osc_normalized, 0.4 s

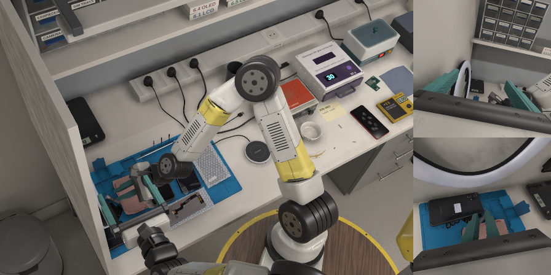R 633 -167 87, 63 14 -76, 56 -75 34, 16. L 554 -43 381, 68 -72 -14, -73 -68 -2, 110. Camera 297 470 1474, 8 -55 -83, -97 -25 8

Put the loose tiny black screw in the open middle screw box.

[-0.232, 0.203, -0.082, 0.396, -0.119, 0.126, 0.72, 0.000, -0.001, 0.000, 0.000, 0.000, 0.001, -1.00]
